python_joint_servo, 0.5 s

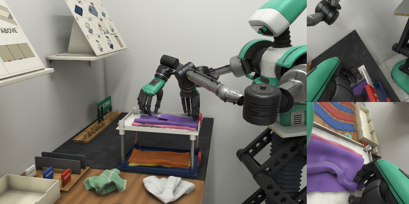R joints 69 33 -56 101 57 -76 10, 544 -45 200, 8 -8 -99, 71 70 0, 31, tips 15 24 125, 21 70 126, 4 70 125, -13 71 121, -28 73 109. L joints 82 43 -75 109 110 -73 -41, 374 22 195, -8 1 -100, 27 96 -1, 30, tips 15 -24 124, 21 -70 125, 4 -70 125, -13 -71 121, -28 -73 109. Torso joints 269. Base. Camera 604 1191 556, -5 -97 -25, -100 5 0
right.servo_j([1.201, 0.576, -0.979, 1.763, 0.998, -1.330, 0.170])
right.gripper.move(0.031)
right.move_thumb(0.015, 0.024, 0.125)
right.move_index(0.021, 0.070, 0.126)
right.move_middle(0.004, 0.070, 0.125)
right.move_ring(-0.013, 0.071, 0.121)
right.move_little(-0.028, 0.073, 0.109)
left.servo_j([1.428, 0.743, -1.303, 1.906, 1.927, -1.274, -0.721])
left.gripper.move(0.030)
left.move_thumb(0.015, -0.024, 0.124)
left.move_index(0.021, -0.070, 0.125)
left.move_middle(0.004, -0.070, 0.125)
left.move_ring(-0.013, -0.071, 0.121)
left.move_little(-0.028, -0.073, 0.109)
torso.move(0.269)
base.move(0.000, 0.000, 0.000)

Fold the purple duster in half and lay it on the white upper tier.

right.servo_j([1.186, 0.577, -0.988, 1.765, 0.977, -1.315, 0.178])
right.gripper.move(0.024)
right.move_thumb(0.015, 0.030, 0.125)
right.move_index(0.021, 0.064, 0.126)
right.move_middle(0.004, 0.065, 0.125)
right.move_ring(-0.013, 0.066, 0.121)
right.move_little(-0.028, 0.068, 0.109)
left.servo_j([1.420, 0.743, -1.306, 1.906, 1.920, -1.269, -0.726])
left.gripper.move(0.025)
left.move_thumb(0.015, -0.028, 0.124)
left.move_index(0.021, -0.066, 0.125)
left.move_middle(0.004, -0.065, 0.125)
left.move_ring(-0.013, -0.067, 0.121)
left.move_little(-0.028, -0.068, 0.109)
